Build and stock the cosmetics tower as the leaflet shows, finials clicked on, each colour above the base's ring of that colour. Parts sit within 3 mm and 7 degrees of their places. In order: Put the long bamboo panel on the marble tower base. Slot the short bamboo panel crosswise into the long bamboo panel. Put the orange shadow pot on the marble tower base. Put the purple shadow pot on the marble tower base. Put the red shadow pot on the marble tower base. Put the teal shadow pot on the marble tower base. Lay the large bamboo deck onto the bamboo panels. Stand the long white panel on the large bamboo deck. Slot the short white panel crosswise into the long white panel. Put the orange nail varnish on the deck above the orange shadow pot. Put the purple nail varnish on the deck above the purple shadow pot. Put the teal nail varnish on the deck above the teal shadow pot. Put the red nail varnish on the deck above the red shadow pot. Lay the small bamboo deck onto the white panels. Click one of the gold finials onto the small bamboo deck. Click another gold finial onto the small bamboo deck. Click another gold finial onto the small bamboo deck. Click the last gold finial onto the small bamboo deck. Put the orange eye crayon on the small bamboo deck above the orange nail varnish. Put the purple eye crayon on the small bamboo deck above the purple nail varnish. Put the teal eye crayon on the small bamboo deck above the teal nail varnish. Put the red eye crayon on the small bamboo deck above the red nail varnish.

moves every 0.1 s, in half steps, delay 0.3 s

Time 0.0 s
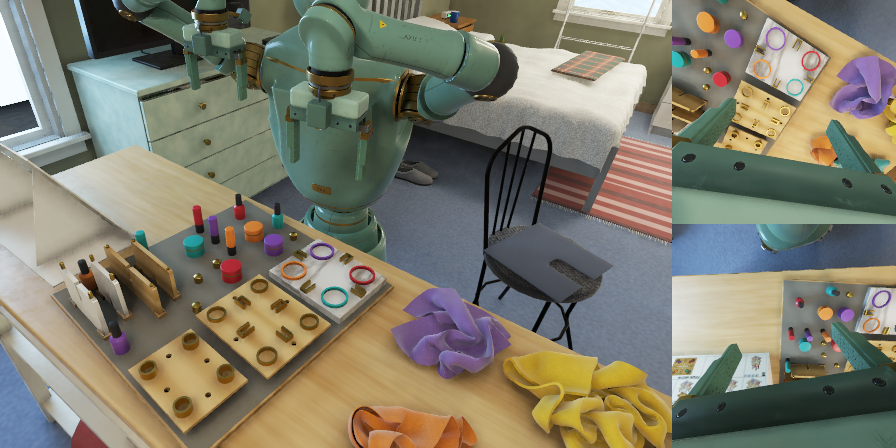C536 R440584482500600500590500457110e387548528 L498589412500600500590500457110e565553435

hold
L502498501 B500500504
B501499515
R502498501 L502500501 B502499529
B503498542
B504497554
B505497563
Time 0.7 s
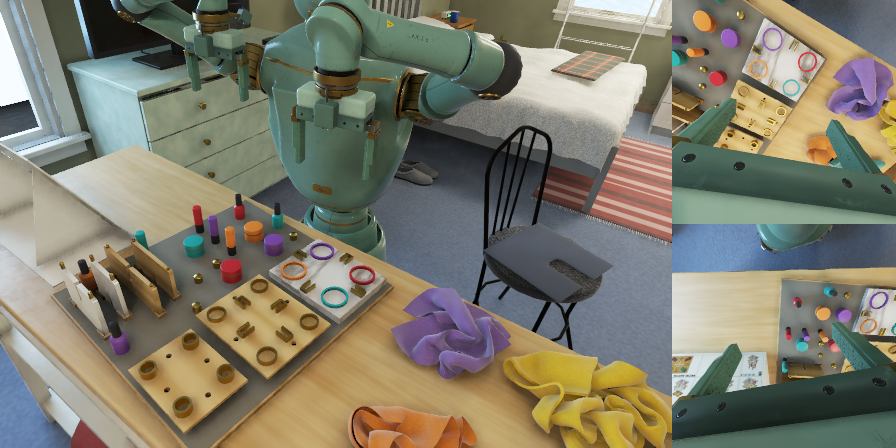C536 R442584480500600500592499460110e387548525 L502588412500600500592500460110e567553436

B505497569
B505497573
B505497574
B505497571
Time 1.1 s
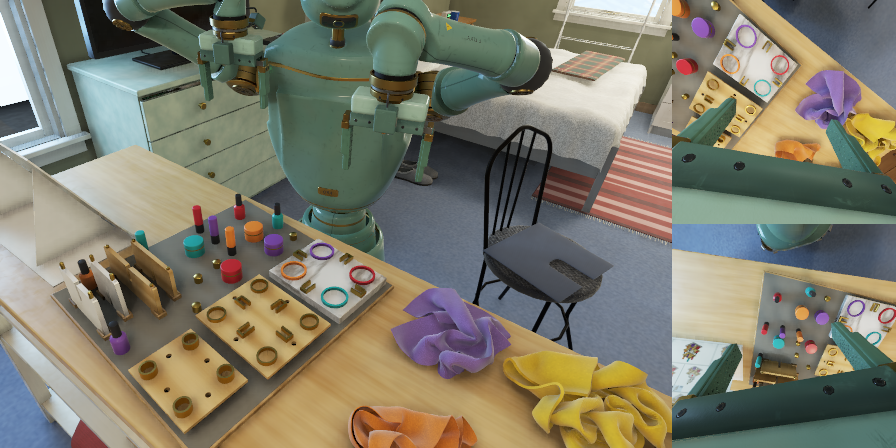C536 R452583469501600500596499473110e392548505 L521589411500600500596500474110e583553444

B505497564
B504498555
B503498544
B502499531
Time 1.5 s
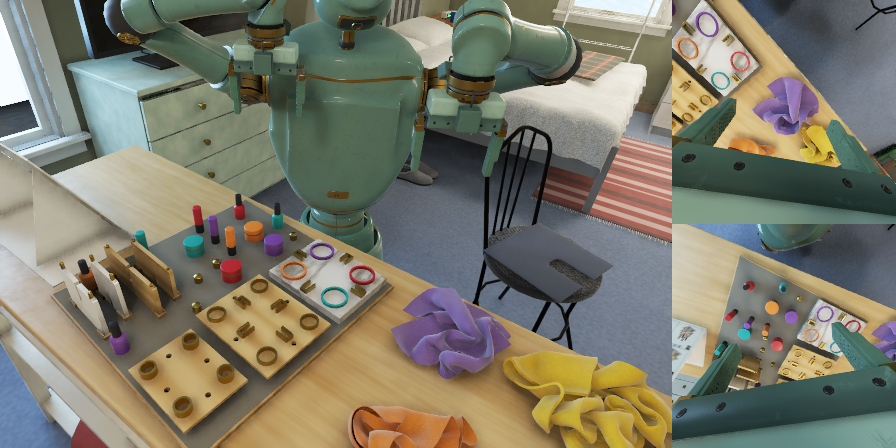C536 R472583455500600500600500497110e403548478 L553589415500600500600500497110e603553461

B501499516
hold
hold
hold
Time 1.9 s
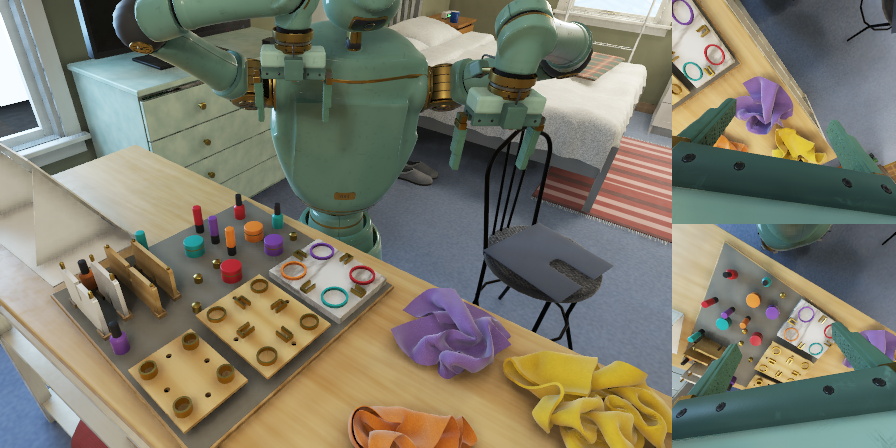C536 R483583450500600500600500509110e413547463 L568589420500600500600500509110e613553473

hold
R491492494500508500460
R481488488500518500460
R473498482500526500460
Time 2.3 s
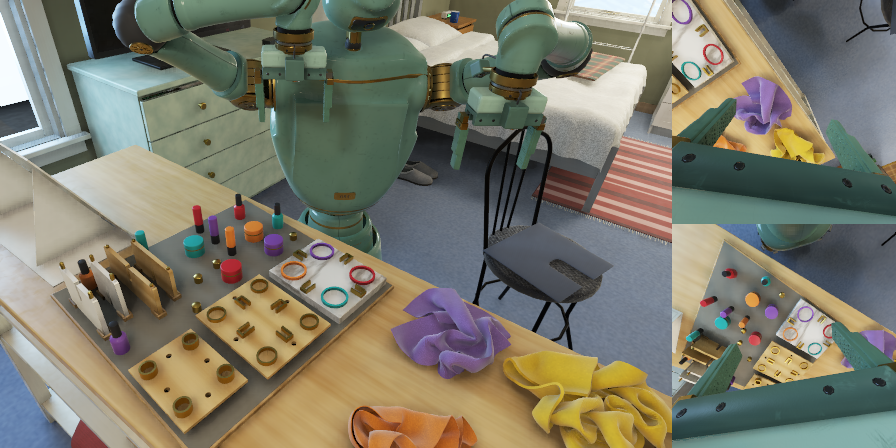C536 R483583450500600500600500509110e414548462 L568589420500600500600500509110e614553473

R466510478500534500460
R462518476500538500460
R461520474499538502486
R460524475499536502500
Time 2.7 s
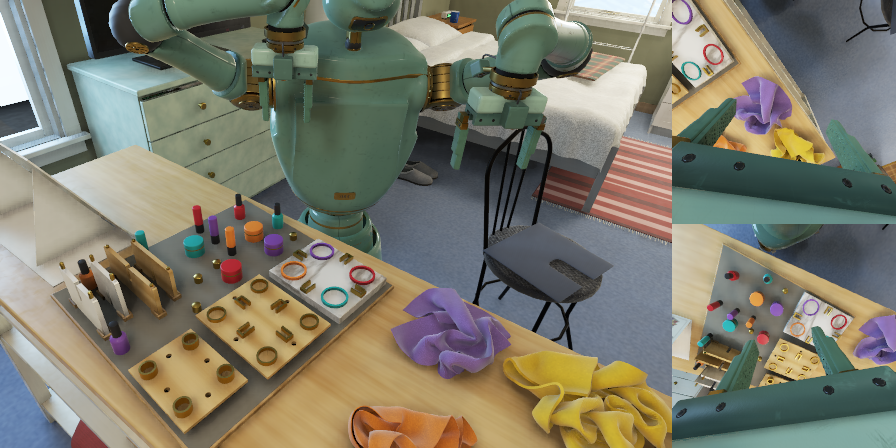C536 R479583447501600500600499494051e412548464 L568589420500600500600500509110e614553473

R463524474500536500500
R463524474500538500500
R461524474499538502500
R460526475497536501500
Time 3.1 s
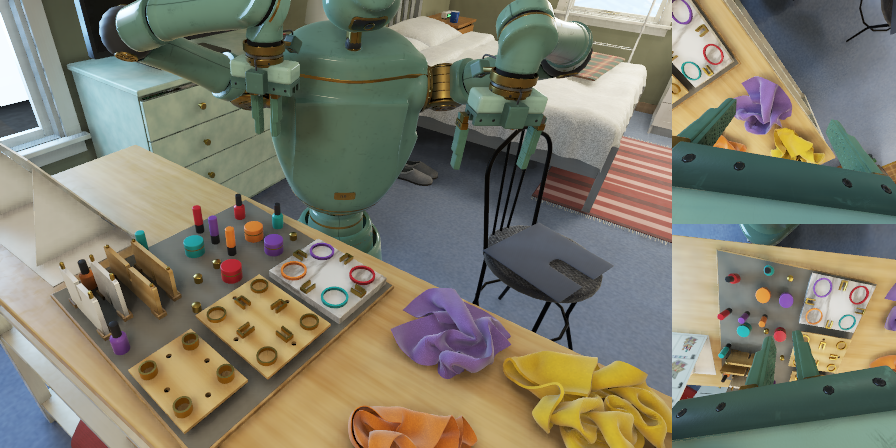C536 R470588442500600500594500467021e406552466 L568589420500600500600500509110e614553473

R462524476498536499500
R462524476500538500500
R463524474499538502500
R463524474499536502500
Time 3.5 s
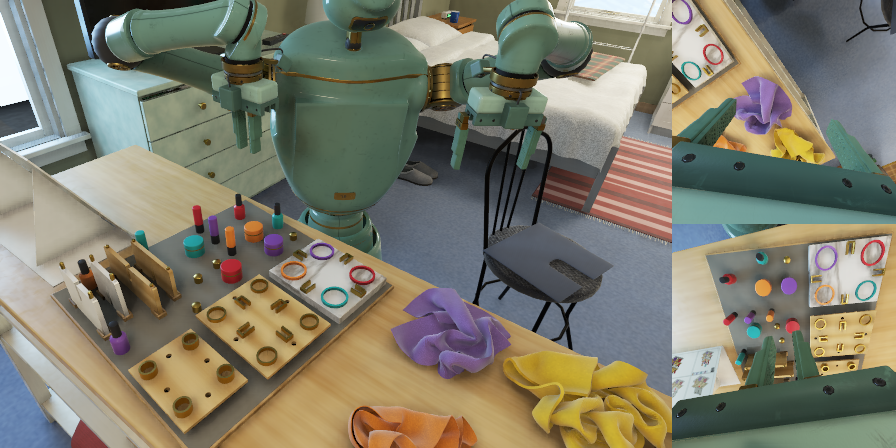C536 R462593436501600500581499442021e400557467 L568589420500600500600500509110e614553473

R463524474500536500500
R461526474500538500500
R460526475499538502500
R461524474497536501500
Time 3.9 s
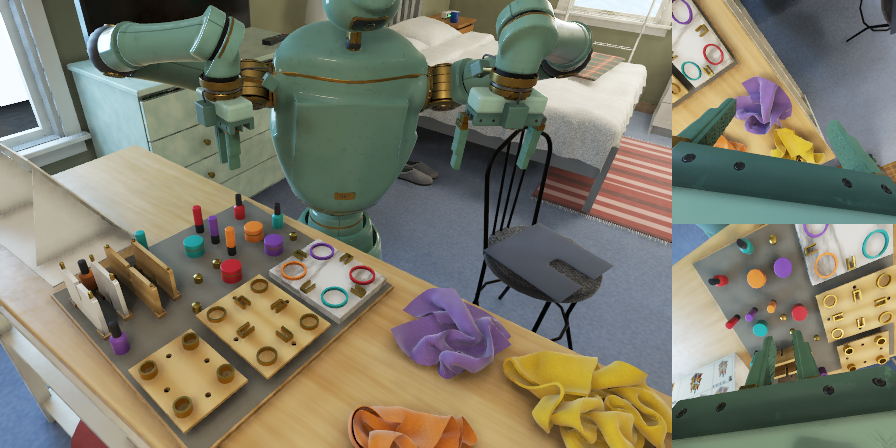C536 R455598430500600500564500424021e396562469 L568589420500600500600500509110e614553473

R463524474498536499500
R463524474500538500500
R462524476499538502500
R462524476499536502500
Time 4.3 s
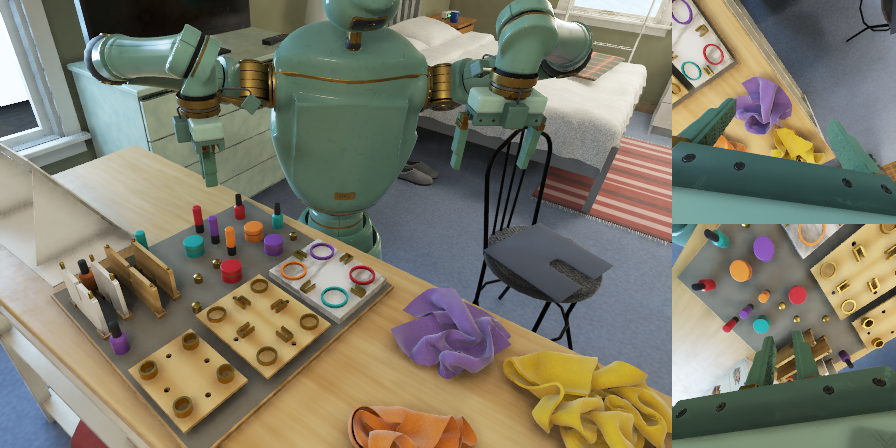C536 R445605424500600500537500407021e393566471 L568589420500600500600500509110e614553473

R463524474500536500500
R461526474500538500500
R461526474497538501500
R462524476497536501500
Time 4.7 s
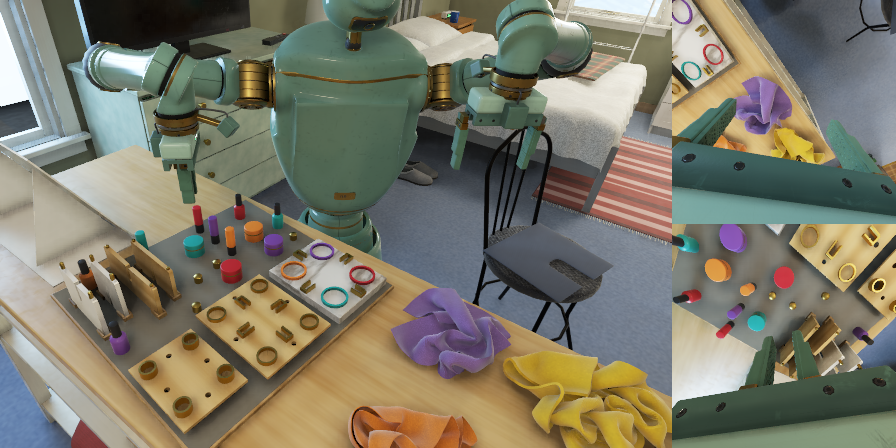C536 R437610418500600500510500401021e391570472 L568589420500600500600500509110e614553473

R463522474500536500500
R463524474500538500500
R463526474499538502500
R461528474497536501500
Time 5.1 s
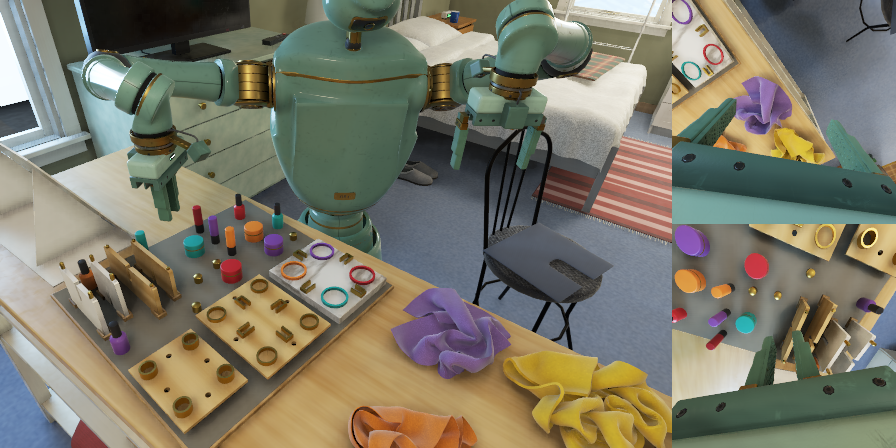C536 R429616412500600500482500402021e389573472 L568589420500600500600500509110e614553473

R461530474497536501500
R462538476500538500500
R464544477500536500500
R473550482499526502500
